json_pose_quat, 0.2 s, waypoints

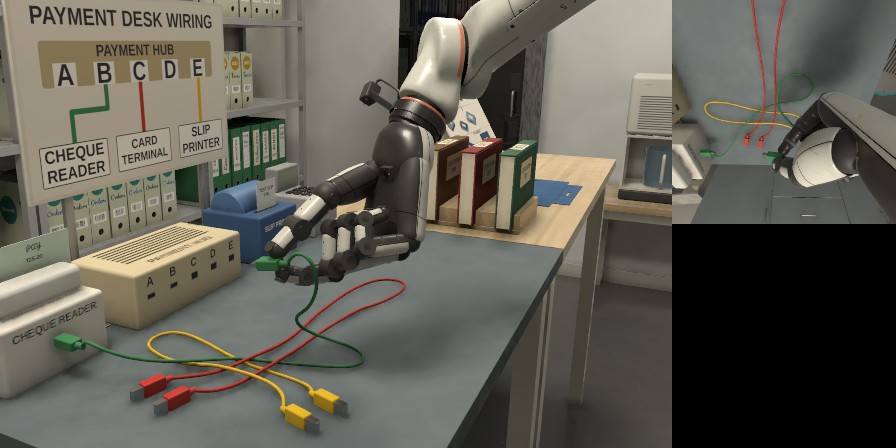R 663 225 1007, 31 91 -26, -22 -19 -96, 0, tips 23 63 175, 22 90 177, 9 64 89, -15 61 79, -31 59 72. Base. Camera 172 680 1223, 65 -71 -27, -74 -68 0
{"arm": {"position": [0.663, 0.225, 1.007], "rotation": [0.608, -0.770, 0.188, -0.056], "gripper": 0.000, "thumb": [0.023, 0.063, 0.175], "index": [0.022, 0.090, 0.177], "middle": [0.009, 0.064, 0.089], "ring": [-0.015, 0.061, 0.079], "little": [-0.031, 0.059, 0.072]}, "base": [0.000, 0.000, 0.000]}

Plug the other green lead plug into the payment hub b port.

{"arm": {"position": [0.661, 0.225, 1.008], "rotation": [0.608, -0.770, 0.187, -0.055], "thumb": [0.022, 0.072, 0.172], "index": [0.023, 0.081, 0.175], "ring": [-0.015, 0.062, 0.079], "little": [-0.030, 0.059, 0.072]}, "base": [0.030, -0.009, 0.000]}
